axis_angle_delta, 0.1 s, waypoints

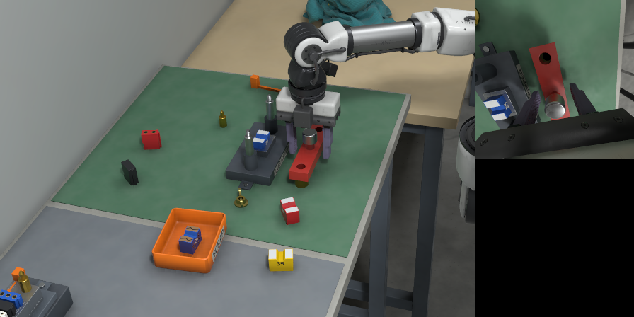R 603 -154 38, -1 1 -100, -100 -7 1, 56. Base. Camera 167 994 932, 37 -71 -59, -91 -40 -8

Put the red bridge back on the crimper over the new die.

position: 0.0 0.0 -0.2; rotation: -0.58 -0.74 -0.35 0.1
base: 0.1 0.0 0.0
